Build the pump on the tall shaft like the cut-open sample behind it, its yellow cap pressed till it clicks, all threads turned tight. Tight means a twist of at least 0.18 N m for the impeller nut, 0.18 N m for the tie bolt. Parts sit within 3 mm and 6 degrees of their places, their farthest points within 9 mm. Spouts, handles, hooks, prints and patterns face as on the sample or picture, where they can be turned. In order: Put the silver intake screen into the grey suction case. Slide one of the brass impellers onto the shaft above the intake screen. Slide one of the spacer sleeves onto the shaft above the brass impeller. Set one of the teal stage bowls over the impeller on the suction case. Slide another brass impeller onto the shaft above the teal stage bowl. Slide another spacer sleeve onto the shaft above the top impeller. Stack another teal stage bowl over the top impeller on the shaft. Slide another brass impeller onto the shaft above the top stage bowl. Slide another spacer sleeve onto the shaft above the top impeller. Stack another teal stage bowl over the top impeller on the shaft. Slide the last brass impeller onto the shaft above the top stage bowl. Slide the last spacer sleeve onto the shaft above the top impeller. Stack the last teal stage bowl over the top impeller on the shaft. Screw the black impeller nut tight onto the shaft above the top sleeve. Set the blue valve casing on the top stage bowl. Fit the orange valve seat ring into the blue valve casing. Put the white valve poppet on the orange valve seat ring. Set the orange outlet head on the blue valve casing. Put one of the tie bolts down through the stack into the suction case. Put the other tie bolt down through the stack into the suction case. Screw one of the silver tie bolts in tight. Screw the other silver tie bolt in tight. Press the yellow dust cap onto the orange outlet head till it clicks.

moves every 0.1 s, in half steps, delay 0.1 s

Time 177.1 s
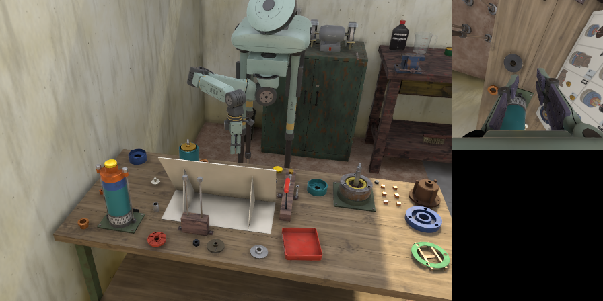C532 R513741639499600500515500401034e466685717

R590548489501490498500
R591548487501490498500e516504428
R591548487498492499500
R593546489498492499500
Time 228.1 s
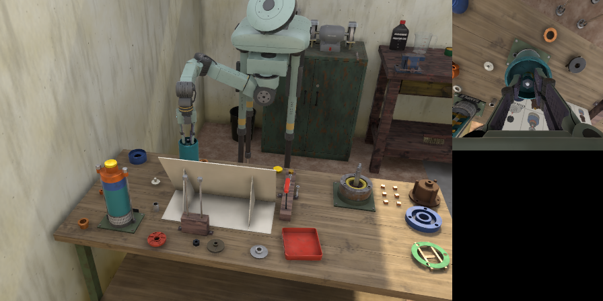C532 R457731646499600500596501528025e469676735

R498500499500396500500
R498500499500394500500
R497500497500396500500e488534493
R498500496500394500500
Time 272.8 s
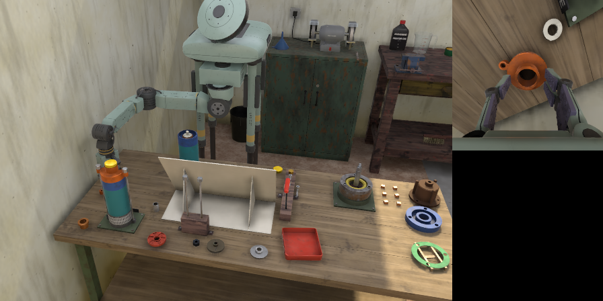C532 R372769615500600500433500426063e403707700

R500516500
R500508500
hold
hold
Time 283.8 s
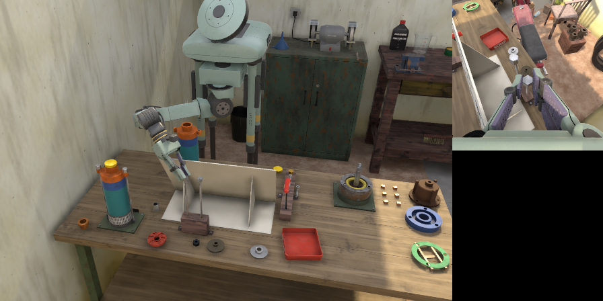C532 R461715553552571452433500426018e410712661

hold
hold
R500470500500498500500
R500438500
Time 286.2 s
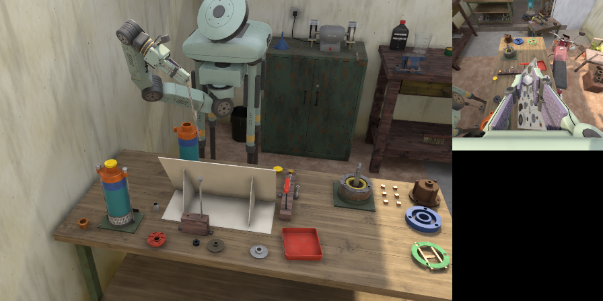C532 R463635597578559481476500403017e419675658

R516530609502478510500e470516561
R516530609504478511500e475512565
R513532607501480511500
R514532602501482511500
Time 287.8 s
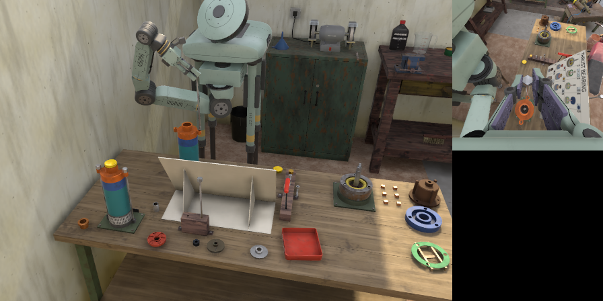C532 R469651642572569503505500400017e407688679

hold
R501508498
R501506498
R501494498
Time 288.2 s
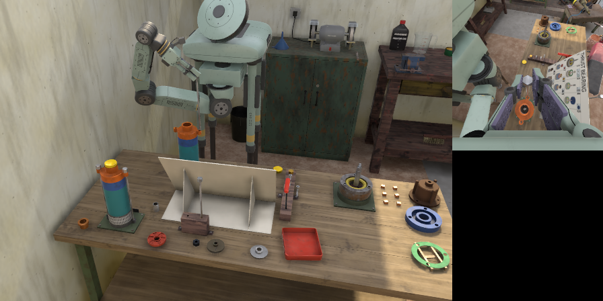C532 R469651642572569503505500400017e407688679

R501482498e506480502
R502480501
hold
hold
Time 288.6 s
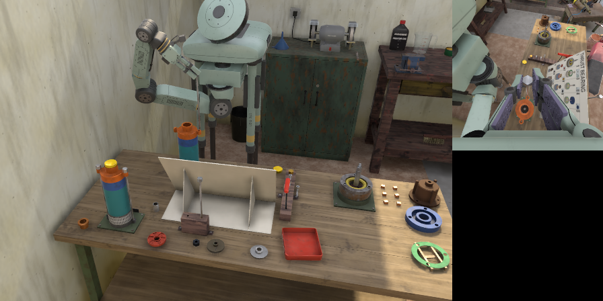C532 R469648642572570504505500400017e408685679

hold
hold
R500506500499500502500
R500512500500500503500
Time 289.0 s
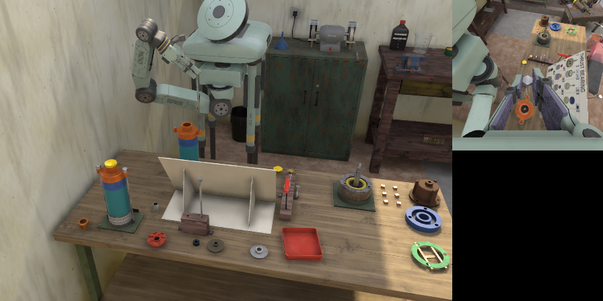C532 R469648642572570504505500400017e408686679

R500514500
R500514500
R500510500
hold
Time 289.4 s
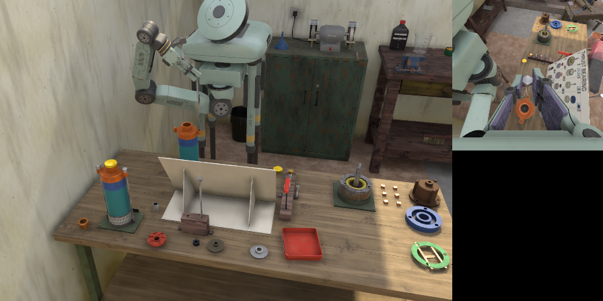C532 R469651642571570504505500400017e408688679

hold
hold
R499522502
R499550502
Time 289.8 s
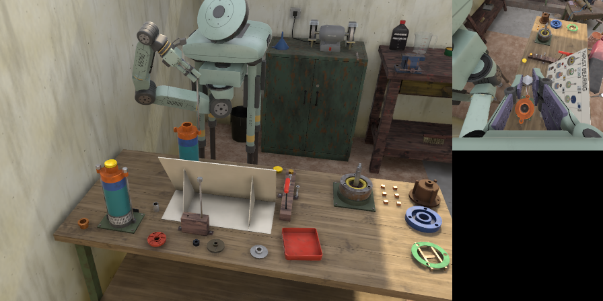C532 R469652642571571504505500400017e408688679

R498576499
R498590499e485566537
R499598502e487564557
R499600502e492564550
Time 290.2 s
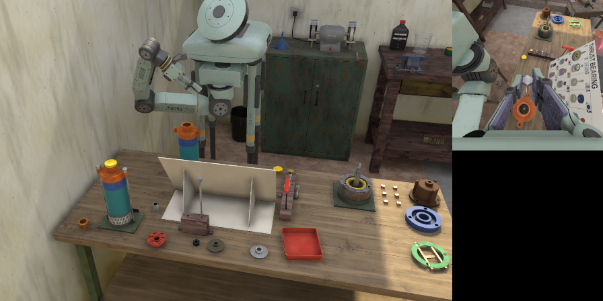C532 R469670642571570504505500400017e404701683

R498600499
R498600499e500564547
R497598500e503548565
R497592503e507544558
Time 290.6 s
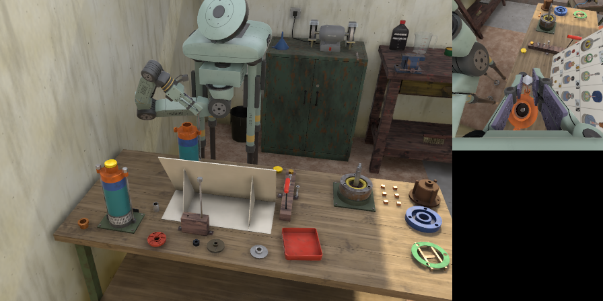C532 R469693642571570504505500400017e403716693

R499578502e508542540
R498558499e507526529
R498538499e504508529
R499524502e503500521
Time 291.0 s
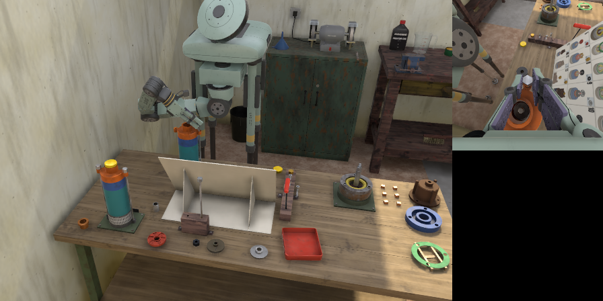C532 R469709642571570504505500400017e405725705

R499520502e503504515
R500518500
R500510500
hold
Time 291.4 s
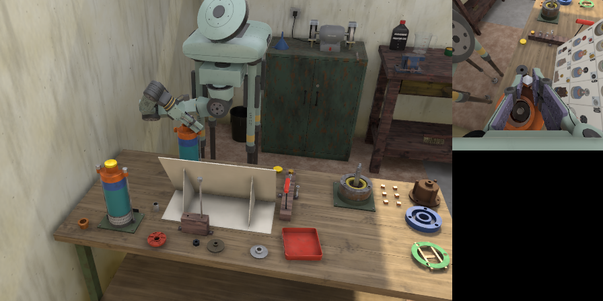C532 R469713642571570504505500400017e405727707

hold
R500502500499500502510
R501502498499500502509
hold
R500500500
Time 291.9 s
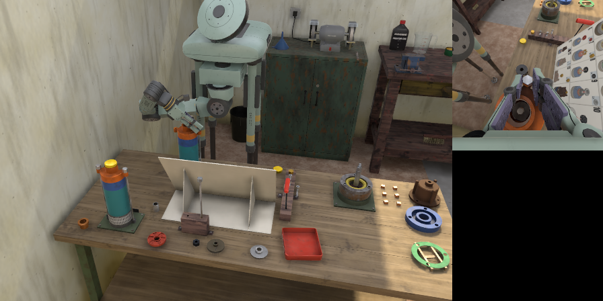C532 R469713642571571503505500400025e405727707

hold
hold
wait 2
R499476502500504500500
R500452500500506500500
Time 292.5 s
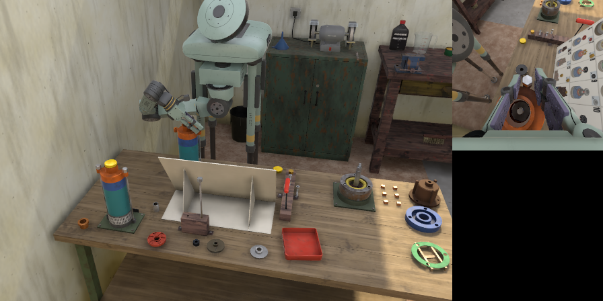C532 R469713642571571503505500400027e406727707

R502444491500510500500
R502452476501514498500
R503462453501516498500e494456479
R502472432498518499505e495458472
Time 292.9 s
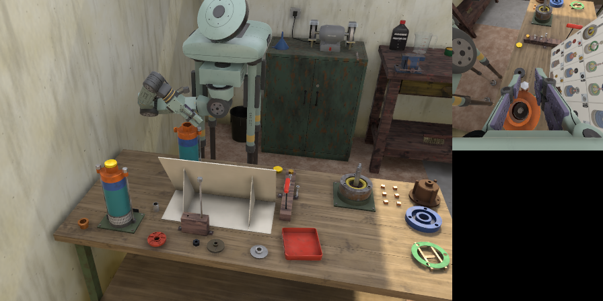C532 R469702640571571498497500400027e404718706

R503480414498520499500e495460462
R504486407500522500500
R506488399500524500500
R504490394498526499500
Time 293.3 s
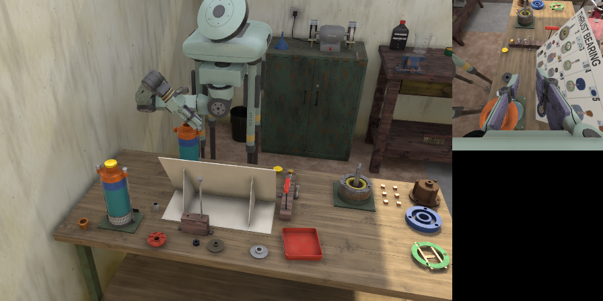C532 R470697622570571488483500401032e403709697

R506492393498526499500
R505494390498526499500
R505498387499526502500e508464450
R504500389499526502500e511464449
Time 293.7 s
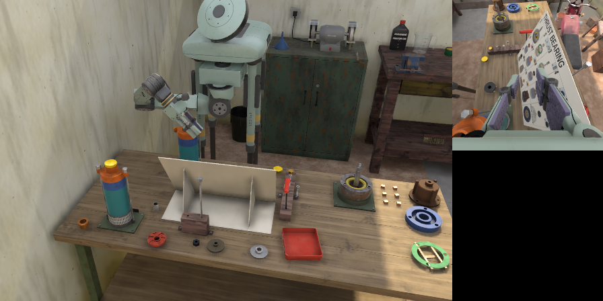C532 R472695599567570476466501406032e404702685

R504502392497526500500e515464445
R506504393497524500500
R506510399497524500500
R505518403500524500500
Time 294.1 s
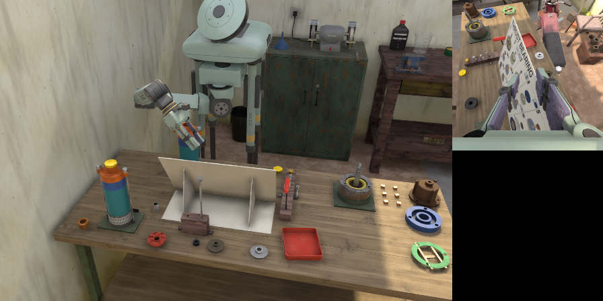C532 R473696573561570463448500415032e409693670

R505524413500522500500
R507530423499518502500
R506532437499514502500
R505530450499512502500
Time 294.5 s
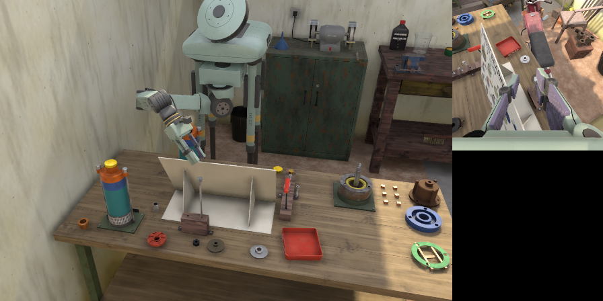C532 R475700557555571456437500422032e412691662

R501520470498508499500
hold
hold
hold
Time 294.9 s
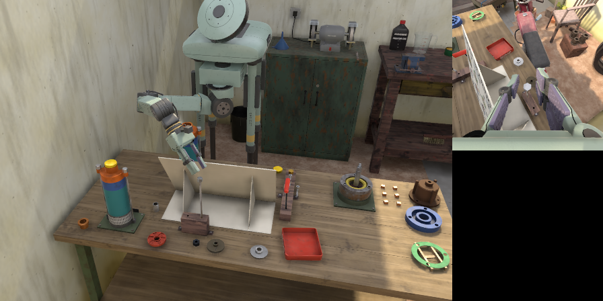C532 R476704550553570453433500426032e413692658

hold
hold
R500518500
R500534500
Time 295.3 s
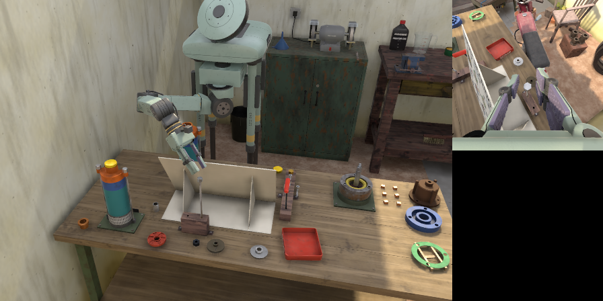C532 R476704550553570452433500426032e413692658

R500542500
R499542502
R500534503
R500520500
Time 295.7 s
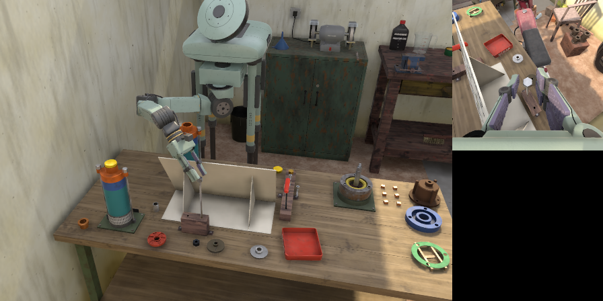C532 R476714550553570453433500426032e412696660

R500510500
hold
hold
R500498500500500500476
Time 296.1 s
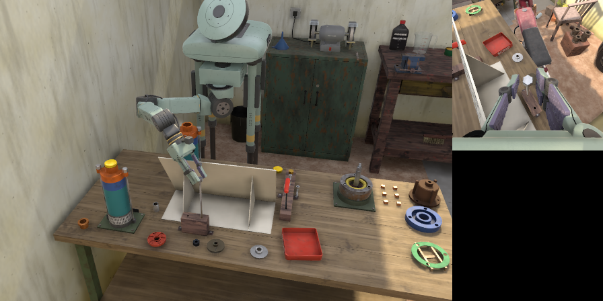C532 R476715550553570453433500426032e411697660

hold
hold
hold
hold
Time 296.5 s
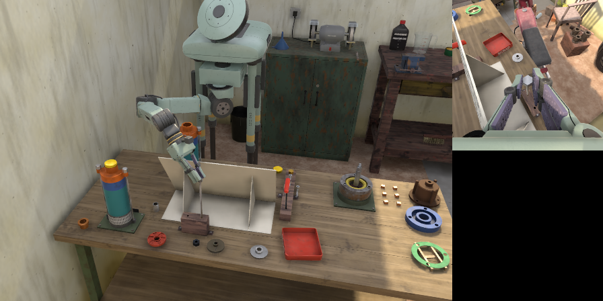C532 R476715550553570453433500426018e411697660

hold
hold
hold
hold
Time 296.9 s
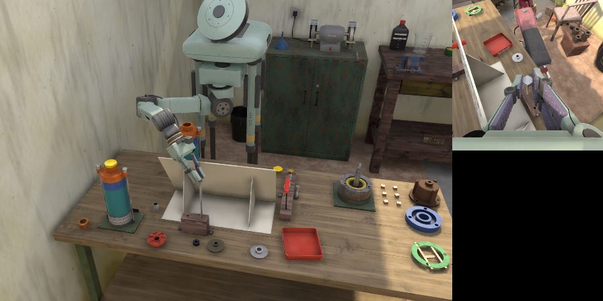C532 R476715550553570453433500426017e411697660

hold
R500472500
R501440498
R503410500498498499500
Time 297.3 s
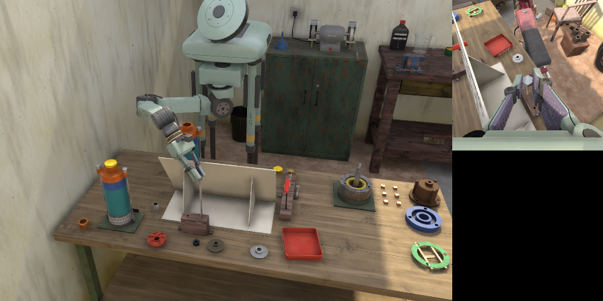C532 R476711550553570453433500426017e411696660

R499396502495496496500
R491392508494496495500
R480390515494498495500
R473392520494496495500
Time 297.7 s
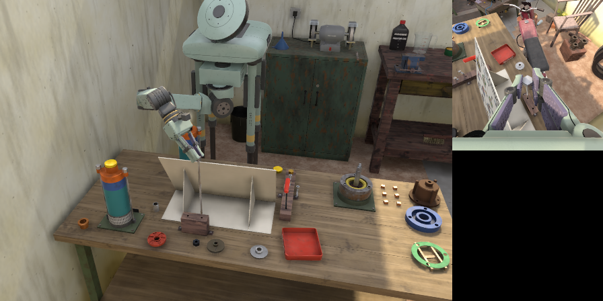C532 R474689551556568452435500424017e414688657

R469396521495496496500
R468398523497496495500
R465396526495494493500
R463398529495494496500
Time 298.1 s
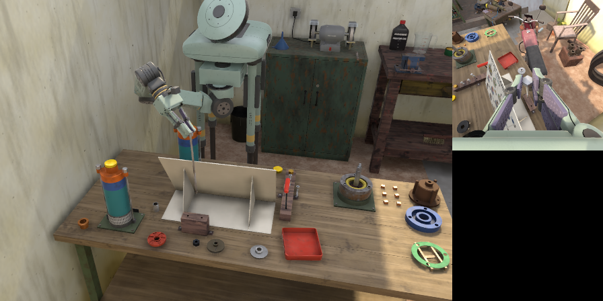C532 R467666556560565453438501422017e417680658

R462404531497494497500
R461402538497494497500
R460410542498494499500
R458420551500494503500
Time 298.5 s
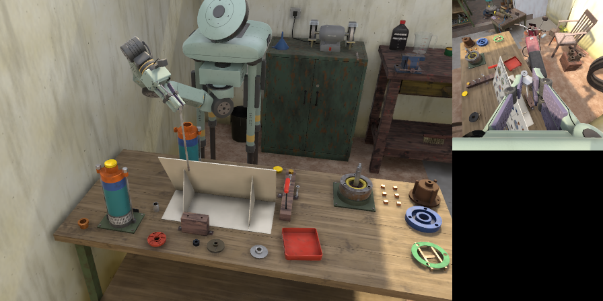C532 R459645564563562454441500419017e422670657

R457434561502494504500
R461462572503494505500
R465492577506494508500
R470512574507494511500
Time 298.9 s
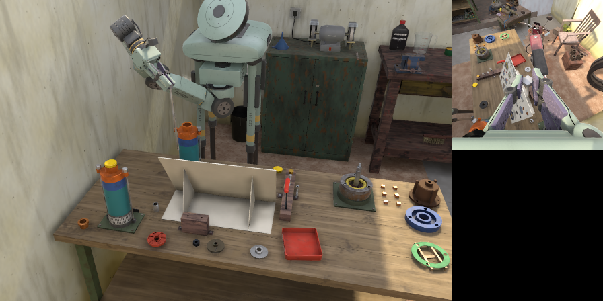C532 R449633580563567459446500416017e426661662

R477520562507494511500
R488514537
R495506512
hold
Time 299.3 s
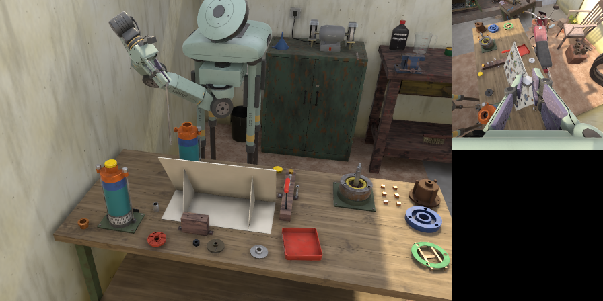C532 R446636588560571463448500415017e422662668

hold
hold
hold
B496500500
B486500500
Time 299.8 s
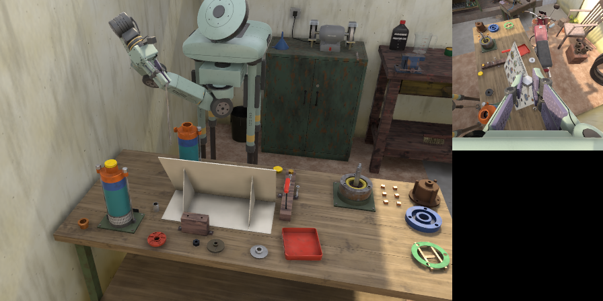C532 R446636588560571463448500415017e422662668

B471500500
B458501500
B448501500
B444500500
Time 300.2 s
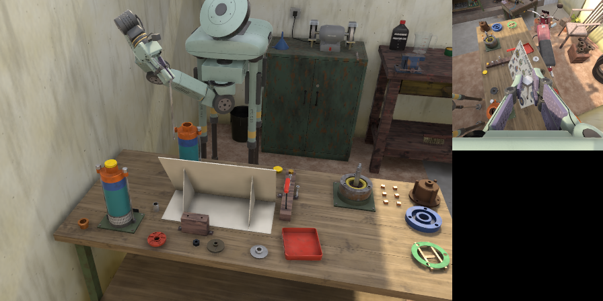C532 R450636605560571463448500415017e426662684

B443500500
B446500500
B456500500
B467500500
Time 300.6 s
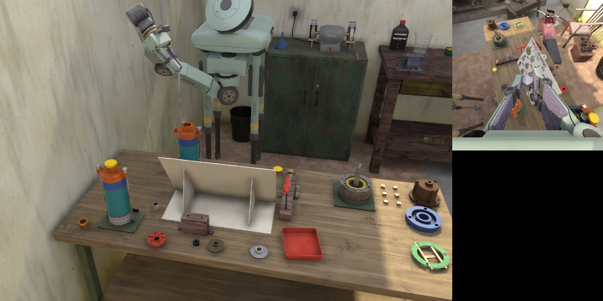C532 R454636628560571463448499415017e431662707

B481501500
hold
hold
hold
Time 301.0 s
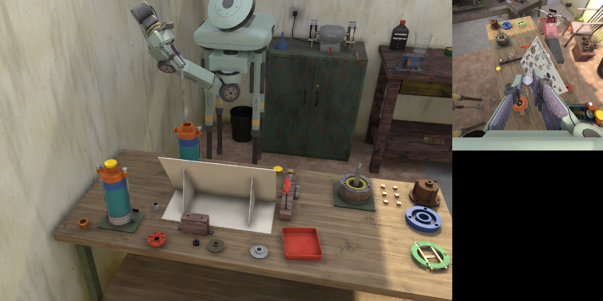C532 R456636633560571463448500415017e432662712

hold
hold
hold
hold
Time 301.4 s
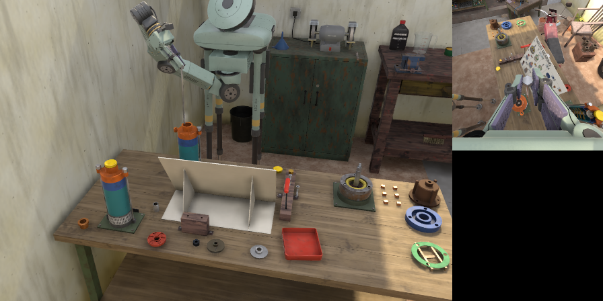C532 R456636632560571463448500415017e432662711

hold
R477508518502498504500
R452520536505496507500
R439530551505494504500
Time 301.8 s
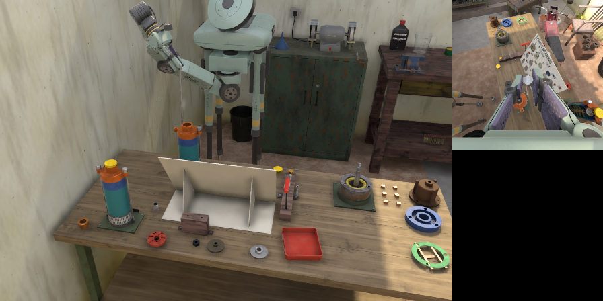C532 R452638634559572464449500414017e432662712

R443538559502492501500e472526547
R463540560497492497500e464536559
R488536552495494493500e464544556
R499522530498496493500
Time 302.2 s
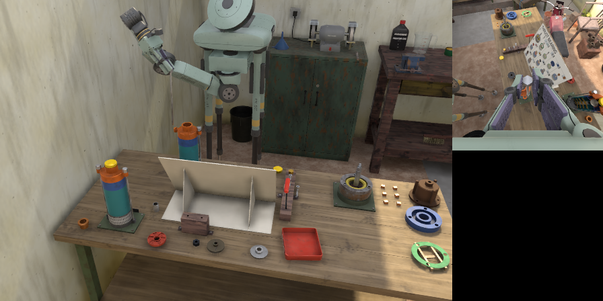C532 R442646647561572467453499412017e425668722

hold
hold
hold
R503508500
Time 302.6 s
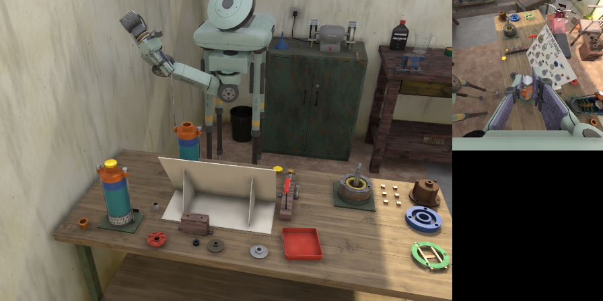C532 R442648649563570468454500411017e423672726

R503516500
R501518498
R501514498
R500510500
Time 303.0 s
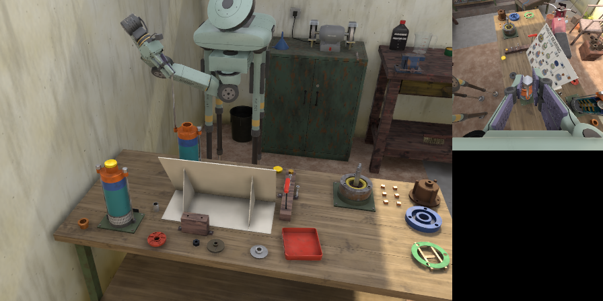C532 R443651649563570467454500411017e421675727

hold
hold
hold
R500522500
R500548500
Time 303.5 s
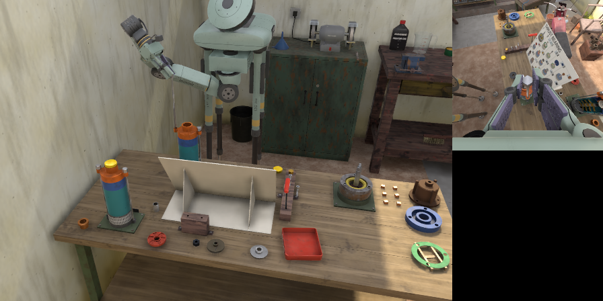C532 R443652649563570468454500411017e421676727

R497576500
R499592502
R499598502
R500598500e484566531
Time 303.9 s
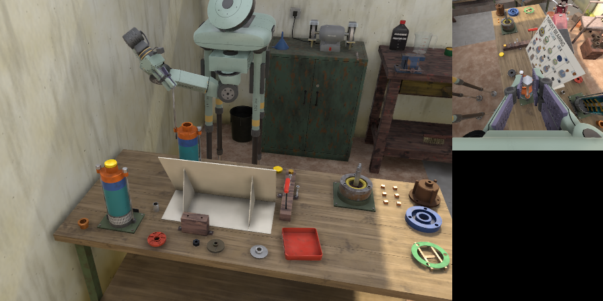C532 R442668649563570467454500411017e416688732

R499598502
R499602502
R499600502
R499596502
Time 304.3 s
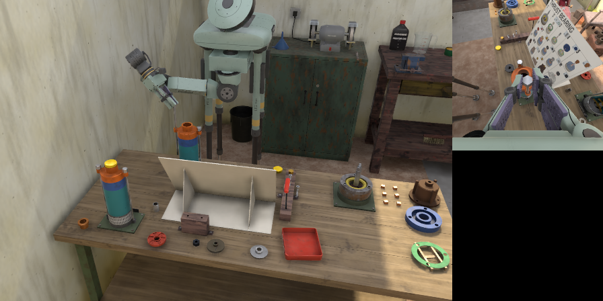C532 R443690649563570467454500411017e413703739

R500576500
R500556500
R499538502
R499526502
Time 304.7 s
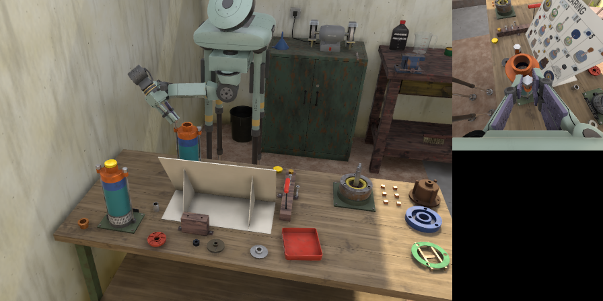C532 R442707649563570467454500411017e413716742

R500522500
R500520500
hold
hold
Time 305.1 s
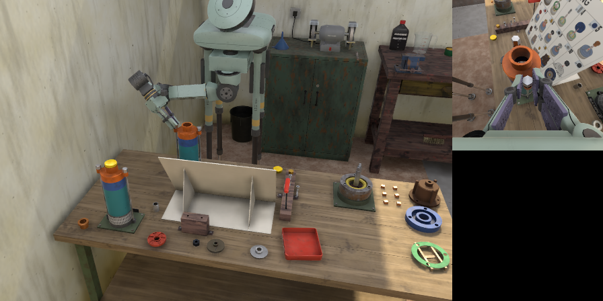C532 R442713649563570467454500411017e414720744

R503502500502500501510
R503502500502500501507
hold
hold
